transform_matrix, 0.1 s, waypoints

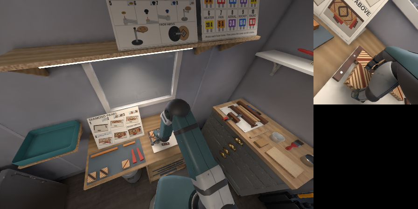R 453 287 72, -5 -1 -100, 84 54 -5, 34, tips 15 13 124, 15 78 126, 6 45 63. Base. Camera 20 191 942, 69 15 -70, 21 -98 0
matrix: -0.538 0.841 -0.055 0.453 0.843 0.538 -0.012 0.287 0.019 -0.052 -0.998 0.072; gripper: 0.034; thumb: 0.015 0.013 0.124; index: 0.015 0.078 0.126; middle: 0.006 0.045 0.063
base: 0.000 0.000 0.000

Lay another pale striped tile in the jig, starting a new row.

matrix: -0.543 0.838 -0.055 0.453 0.839 0.544 -0.014 0.287 0.018 -0.053 -0.998 0.052; gripper: 0.018; thumb: 0.015 0.023 0.124; index: 0.016 0.068 0.125
